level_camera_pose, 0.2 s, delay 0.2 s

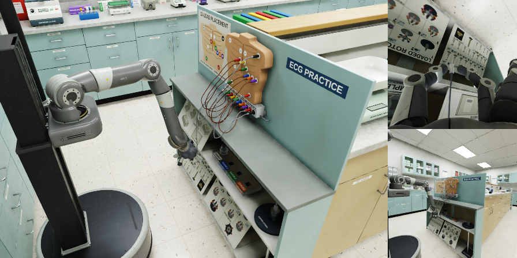R -22 1138 1347, 30 86 41, -83 2 56, 22, tips 0 -23 176, 30 125 157, 0 22 178, -30 125 157. Base. Camera 1580, -1 56 83, 100 2 0
R495784587530586541417502556022t500500500i500500500m500500500r500500500 B500500500

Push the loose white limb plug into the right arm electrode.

R498785591530586541417502556022i500501499m500500499r500500501
